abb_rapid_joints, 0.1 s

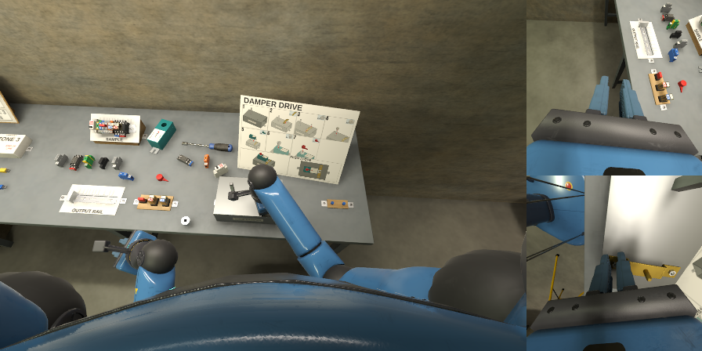R joints -32 4 101 0 -104 108, 399 -14 97, 0 0 -100, 97 25 0, 13. L joints 0 -39 138 -47 -82 -111, 259 376 205, 26 72 -64, 94 -34 0, 22. Torso joints 833. Base. Camera 95 -3 881, 49 -2 -87, -4 -100 0
T_ROB_R: MoveAbsJ [-32.3,3.8,100.5,0.0,-104.5,107.8], vmax, fine, tool0;
T_ROB_R: g_MoveTo 13.5;
T_ROB_L: MoveAbsJ [-0.1,-38.5,138.5,-46.9,-81.9,-110.7], vmax, fine, tool0;
T_ROB_L: g_MoveTo 21.6;
Set_torso [832.5];
Set_base [0.0,0.0,0.0];

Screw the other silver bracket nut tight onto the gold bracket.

T_ROB_R: MoveAbsJ [-32.6,3.3,101.2,-0.1,-104.6,78.6], vmax, fine, tool0;
T_ROB_R: g_MoveTo 13.9;
T_ROB_L: MoveAbsJ [0.3,-38.6,138.5,-46.7,-81.6,-110.9], vmax, fine, tool0;
Set_base [0.1,-0.1,0.0];
